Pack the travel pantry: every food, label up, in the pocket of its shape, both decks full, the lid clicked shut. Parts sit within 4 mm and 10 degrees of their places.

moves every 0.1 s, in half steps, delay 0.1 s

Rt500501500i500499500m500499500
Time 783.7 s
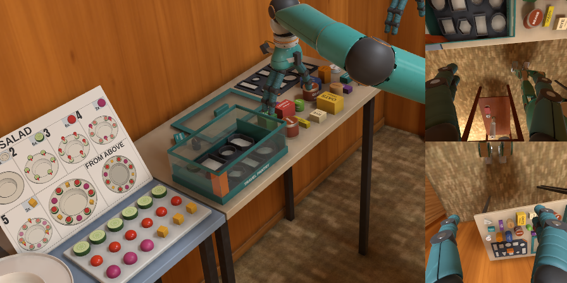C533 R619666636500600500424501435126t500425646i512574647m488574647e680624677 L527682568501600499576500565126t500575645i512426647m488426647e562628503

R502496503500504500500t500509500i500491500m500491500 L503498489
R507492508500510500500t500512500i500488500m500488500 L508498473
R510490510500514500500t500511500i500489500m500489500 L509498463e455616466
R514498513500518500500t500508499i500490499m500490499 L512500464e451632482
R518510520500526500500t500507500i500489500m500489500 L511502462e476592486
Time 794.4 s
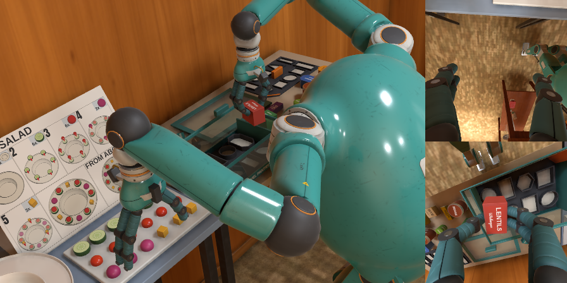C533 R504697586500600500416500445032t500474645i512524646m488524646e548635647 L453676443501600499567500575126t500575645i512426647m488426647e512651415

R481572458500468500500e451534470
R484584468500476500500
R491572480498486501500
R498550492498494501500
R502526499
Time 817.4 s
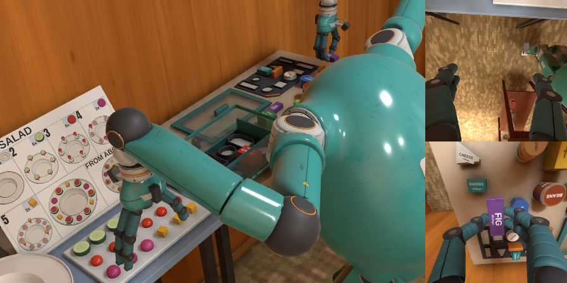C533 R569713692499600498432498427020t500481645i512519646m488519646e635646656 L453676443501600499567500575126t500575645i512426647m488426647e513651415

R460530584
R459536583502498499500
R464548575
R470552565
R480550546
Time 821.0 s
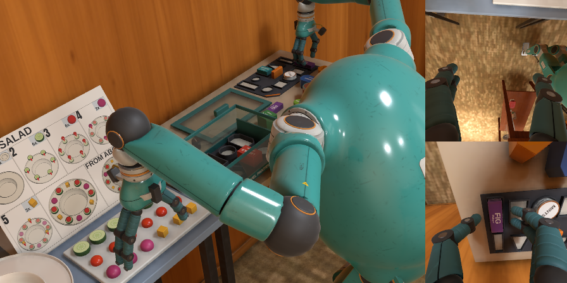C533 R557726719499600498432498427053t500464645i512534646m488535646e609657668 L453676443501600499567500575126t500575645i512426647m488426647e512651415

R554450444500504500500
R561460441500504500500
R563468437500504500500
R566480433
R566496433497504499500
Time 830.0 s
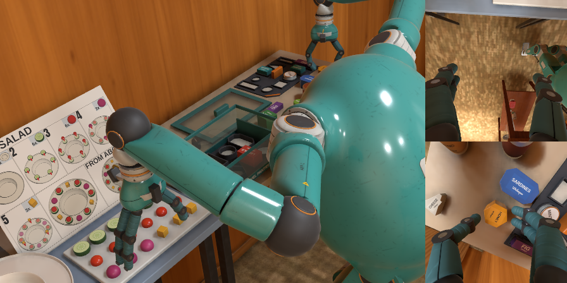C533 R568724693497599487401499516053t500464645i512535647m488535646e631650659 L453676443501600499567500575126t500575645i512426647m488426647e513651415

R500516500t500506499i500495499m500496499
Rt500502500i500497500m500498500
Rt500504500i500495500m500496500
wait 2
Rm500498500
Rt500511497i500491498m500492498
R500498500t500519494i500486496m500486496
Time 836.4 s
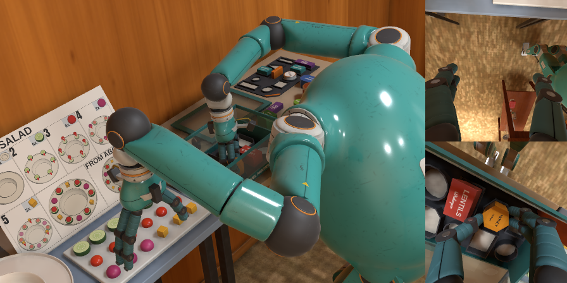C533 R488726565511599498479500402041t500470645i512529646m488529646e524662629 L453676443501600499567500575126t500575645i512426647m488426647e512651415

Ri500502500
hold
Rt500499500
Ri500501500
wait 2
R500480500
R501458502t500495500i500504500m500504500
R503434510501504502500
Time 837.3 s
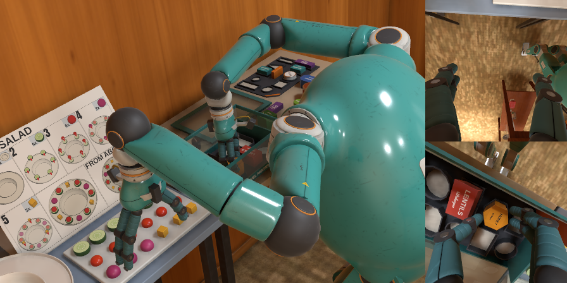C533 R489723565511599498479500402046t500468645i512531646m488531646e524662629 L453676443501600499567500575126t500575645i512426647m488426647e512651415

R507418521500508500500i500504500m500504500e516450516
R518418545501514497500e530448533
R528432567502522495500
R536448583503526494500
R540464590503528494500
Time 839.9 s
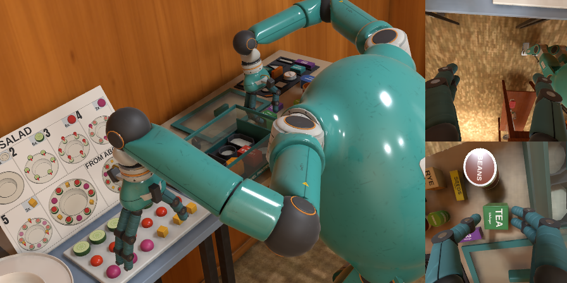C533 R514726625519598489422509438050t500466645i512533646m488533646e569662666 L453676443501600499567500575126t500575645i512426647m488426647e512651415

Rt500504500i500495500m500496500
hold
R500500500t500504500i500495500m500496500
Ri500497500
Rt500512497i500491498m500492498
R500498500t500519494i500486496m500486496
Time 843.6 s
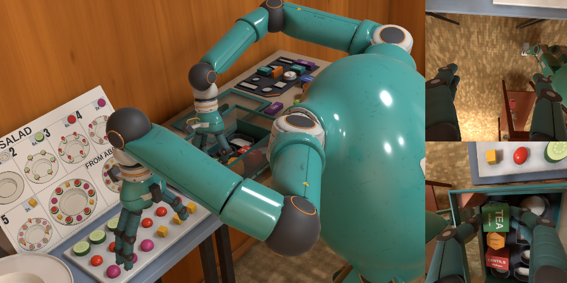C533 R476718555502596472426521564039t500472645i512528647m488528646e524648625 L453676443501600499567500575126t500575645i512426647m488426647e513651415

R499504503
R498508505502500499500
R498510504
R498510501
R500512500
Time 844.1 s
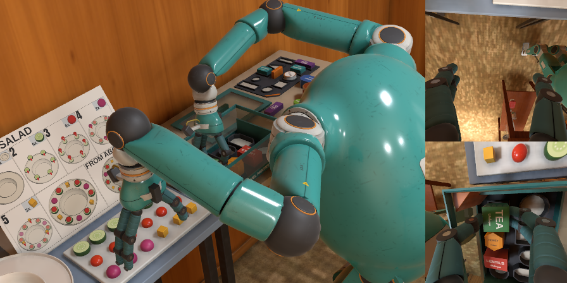C533 R475720556503596473426520565039t500472645i512528647m488528646e524649625 L453676443501600499567500575126t500575645i512426647m488426647e512651415

R500512500
R500510500
R500510500
R500512500
R500512500e498500497
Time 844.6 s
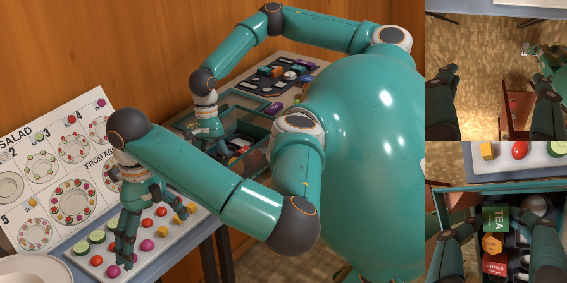C533 R475723556503596473426520564039t500472645i512528647m488528646e524650625 L453676443501600499567500575126t500575645i512426647m488426647e513651415

R500510500
R500508500t500507499i500494499m500494499
Rt500501500i500500501m500499500
Rt500499500i500502500m500502500
Rt500498500i500503500m500503500
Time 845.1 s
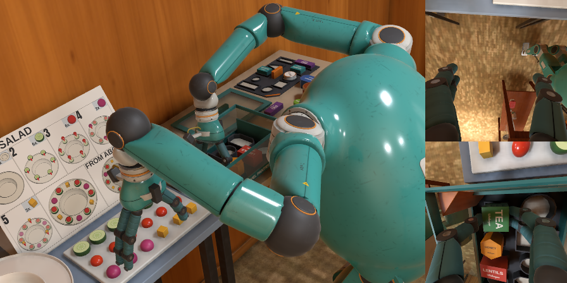C533 R475725556503596473426520564041t500471646i512529647m488529647e523651625 L453676443501600499567500575126t500575645i512426647m488426647e513651415

Rt500497500i500503500m500504500
Ri500503500
Rm500501500
hold
hold
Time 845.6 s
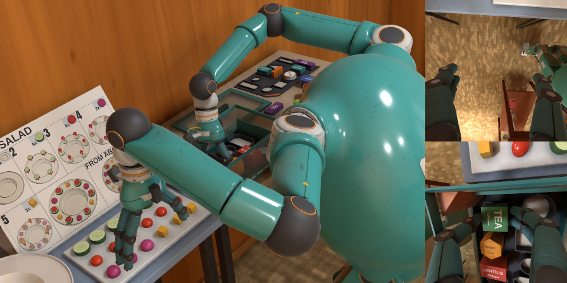C533 R475725556503596473426520565048t500467646i512532647m488532647e523651625 L453676443501600499567500575126t500575645i512426647m488426647e513651415

hold
R498482501
R492460502500498500500t500504500i500495500m500496500
R479438512503494501500t500505500i500494500m500495500
R466426526504488502500t500505500m500495500
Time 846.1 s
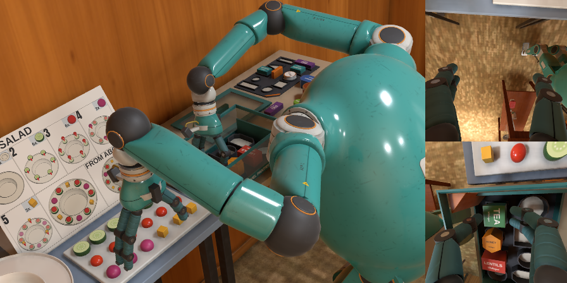C533 R474719556503596473426520564045t500469646i512531647m488531647e524649625 L453676443501600499567500575126t500575645i512426647m488426647e512651415

R458428547506480503500t500504500i500495500m500495500
R453442568507474505500t500505499i500496499m500496499e501482493
R456458580507468505500t500502500i500498500m500498500e500490496
R459472590508466507500t500505499i500496499m500497499e500498500
R463486592509466508500t500499500i500499500m500500501
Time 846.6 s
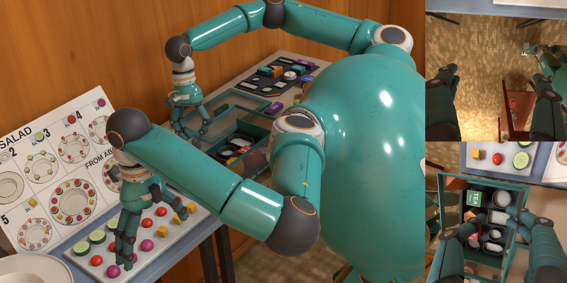C533 R462703573504598479412513546033t500475645i512525647m488525646e524644623 L453676443501600499567500575126t500575645i512426647m488426647e512651415

R471502595510466510500t500499500i500501500
R480522594508466509500i500501500
R489536594508468509500
R504554580507472508500
R518564564504480507500e525524548
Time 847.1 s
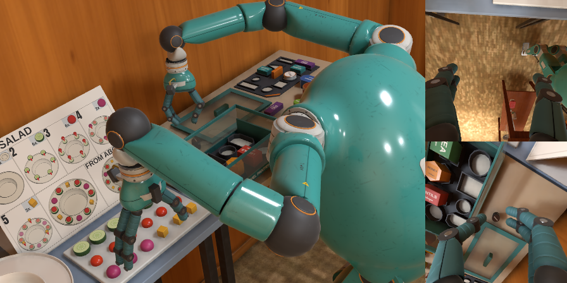C533 R456707599501599487401503517033t500474645i512524646m488525647e526649629 L453676443501600499567500575126t500575645i512426647m488426647e513651415

R522558538502488503500
R520542519
R510522506
hold
hold
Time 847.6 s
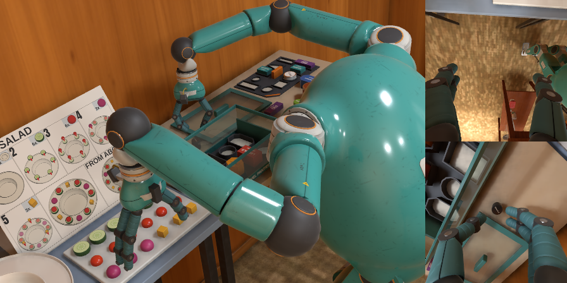C533 R460719606500599488400501509033t500474645i512524646m488525647e531654638 L453676443501600500567500575126t500575645i512426647m488426647e513651415

R501520497501500502500
R500540496
R501548497
R500542500498500501500t500503500i500496500m500495499
R500534500t500510500i500490500m500494499
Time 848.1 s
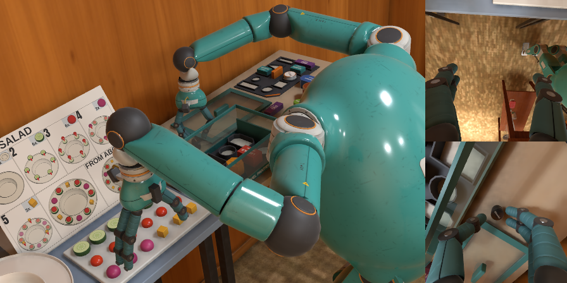C533 R460727606499599489400500509033t500474645i512524646m488525647e530658638 L453676443501600499567500575126t500575645i512426647m488426647e513651415

R500522500
R500512500t500504500i500495500m500495500
Rt500499500i500501500m500496500
Rt500503499i500497499m500498500
Rt500512496i500492497m500494498
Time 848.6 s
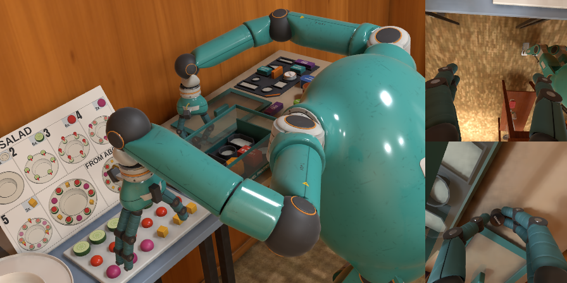C533 R460731606498599488400500509020t500480645i512517647m488519647e530661638 L453676443501600499567500575126t500575645i512426647m488426647e513651415

Rt500514495i500490497m500494497
Rt500511497i500492498m500494498
R500496500t500511496i500491497m500492497
R502482503t500512495i500490496m500491497
R507466512i500489496m500490497e509474508
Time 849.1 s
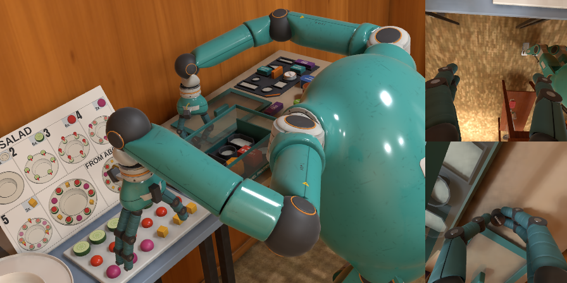C533 R460730606499599488400500509017t500484645i512516646m488519646e530661638 L453676443501600499567500575126t500575645i512426647m488426647e512651415

R518454536500498500500
R529450559
R538458575500498500500
R544470581500496500500
R546478586499496498500t500513495i500489496m500490497e555486545
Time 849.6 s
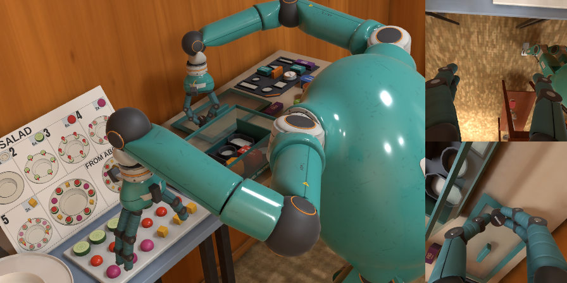C533 R467719620498599488400499507016t500484645i512516646m488519646e538654646 L453676443501600500567500575126t500575645i512426647m488426647e513651415

R546484589499496498500m500489497e551484538
R547488591502496499500i500488496e553494537
R547492591502496499500m500489496e554500534
R546498589500496500500e549502530
R546498589e549500525
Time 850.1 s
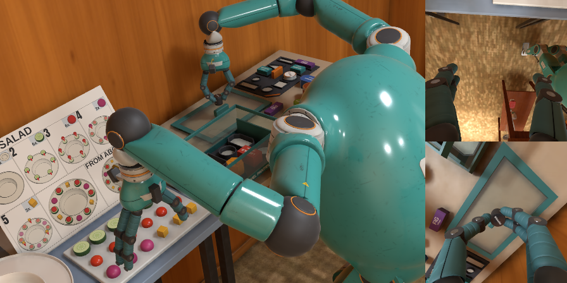C533 R479715645499599488400499503016t500484645i512516646m488519646e553652657 L453676443501600499567500575126t500575645i512426647m488426647e512651415

R547502588499498498500
R547504588501496497500
R547506591502496499500
R546506589500496500500
R546510589500496500500e526506510
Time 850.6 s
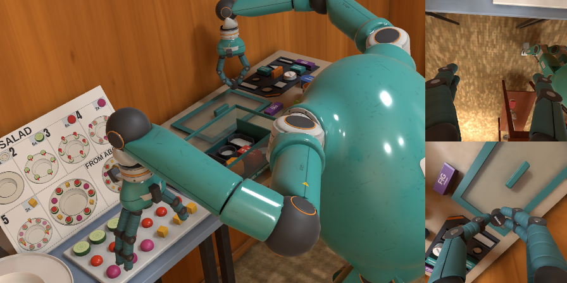C533 R492716670499599488400499500016t500484645i512516646m488519646e565654664 L453676443501600500567500575126t500575645i512426647m488426647e512651415

R547512588
R546512589502496499500
R546518586
R545524583500496500500
R541526576
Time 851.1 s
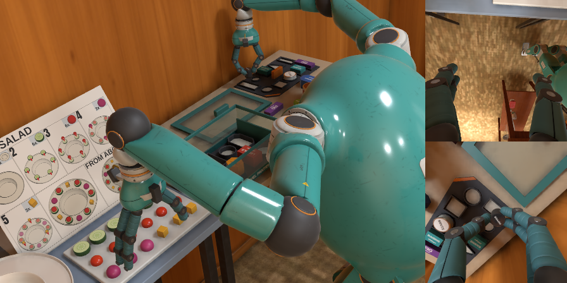C533 R504720694500599487400499497016t500484645i512516646m488519646e570658666 L453676443501600500567500575126t500575645i512426647m488426647e512651415

R529526555
R517526534502498499500
R507516517
hold
hold
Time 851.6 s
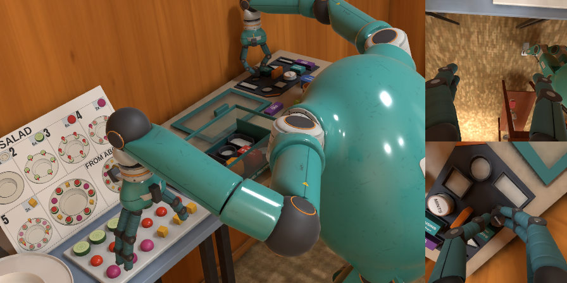C533 R510726705500599488400499495016t500484645i512516646m488519646e568663666 L453676443501600499567500575126t500575645i512426647m488426647e512651415

hold
R500500500
R499504498501500502500
R496508498
R497510499
R499510498
R499510498
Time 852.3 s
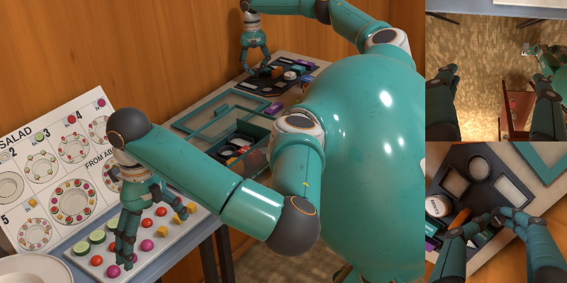C533 R509727705499599488400499495016t500484645i512516646m488519646e569664666 L453676443501600499567500575126t500575645i512426647m488426647e512651415

R500510500501500502500
R500512500t500513495i500490497m500490497
R500510500t500506498i500495499m500496499
Rt500499500i500501500m500501500e495496498
Rt500498500i500502500m500502500
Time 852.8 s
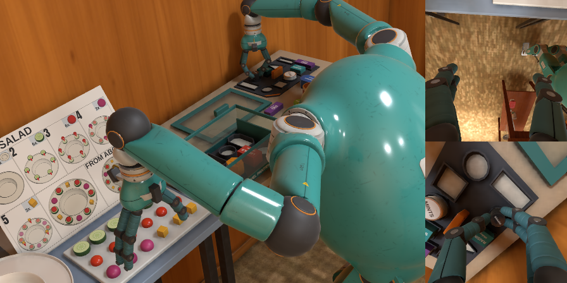C533 R509730705499599489400498495017t500483645i512516647m488519646e569665666 L453676443501600499567500575126t500575645i512426647m488426647e512651415

R500502500t500497500i500503500m500503500
Rt500497500i500503500m500503500
hold
Rt500498500i500503500m500501500
Rm500499500
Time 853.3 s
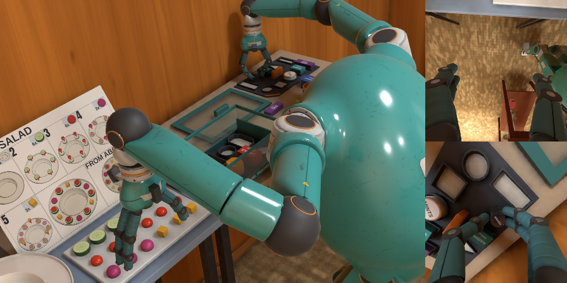C533 R509730705499599489400498495026t500479645i512520647m488523647e569664666 L453676443501600499567500575126t500575645i512426647m488426647e512651415

Rt500499500
Rt500499500
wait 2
R500482500
R503460498499498498500t500496500i500504500m500504500
R514440492499490498500t500487500i500513500m500512500
R528432484499482498500t500486500i500514500m500514500
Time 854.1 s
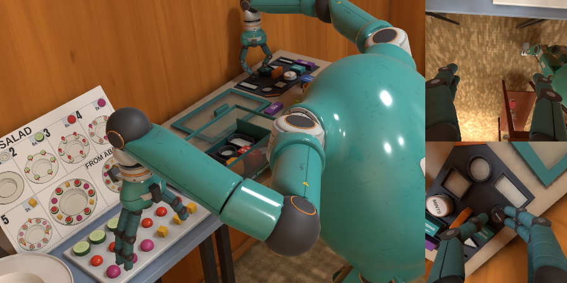C533 R510724704499599488400499493030t500476645i512523647m488523647e569662666 L453676443501600499567500575126t500575645i512426647m488426647e512651415

R543446478496474498500
R552470475494468494500
R556488473496464493500m500502500e554480506
R557498470497464495500e556478505
R560506468496466493500e557486502
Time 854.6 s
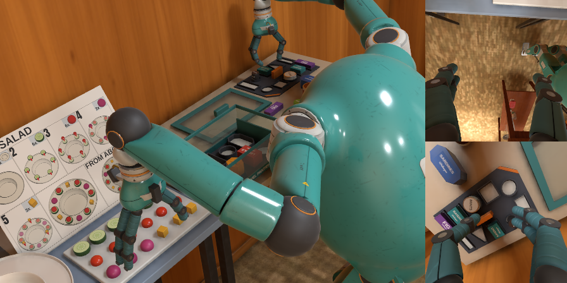C533 R523715698507599487406502465055t500463645i512536647m488535646e583654668 L453676443501600499567500575126t500575645i512426647m488426647e512651415

R562510467496466493500
R564516466497466495500
R568518466499466494500
R573520463499468494500
R572520461499470494500
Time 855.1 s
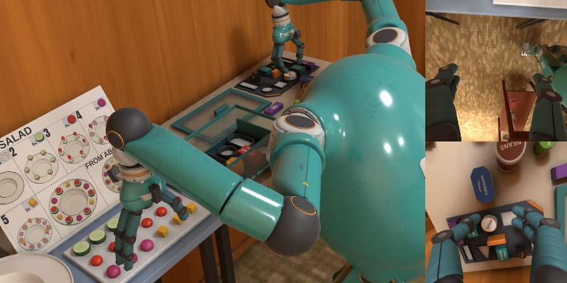C533 R542719689516598490423506437055t500463645i512536647m488535647e600652668 L453676443501600500567500575126t500575645i512426647m488426647e513651415

R560514468498480497500
R543508478499490498500
R522502490499496498500
hold
hold
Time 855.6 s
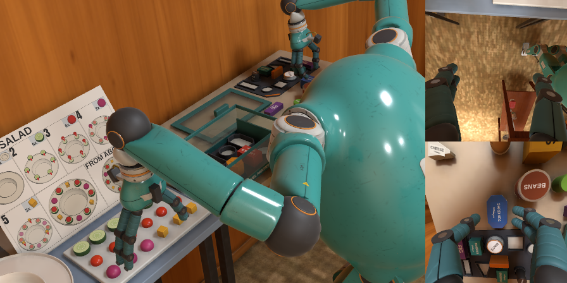C533 R554721683520598492432508427055t500463645i512536647m488535647e613651666 L453676443501600500567500575126t500575645i512426647m488426647e513651415

hold
R502516499
R503532498
R501536497
R499534498t500504500i500496500m500496500
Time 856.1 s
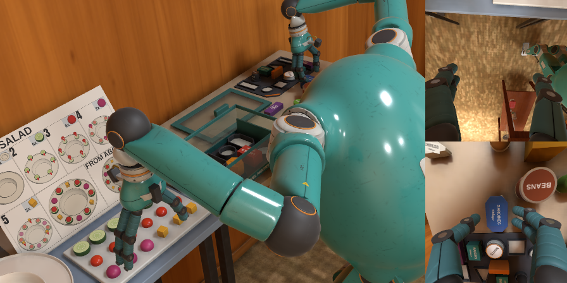C533 R554726683520598491432508427055t500463645i512536647m488535647e613652666 L453676443501600499567500575126t500575645i512426647m488426647e512651415

R500528500i500497500m500497500
R501518502t500506499i500495499m500495499
R500508500t500503500i500497500m500497500
R500502500t500505500i500495500m500495500
Ri500495500
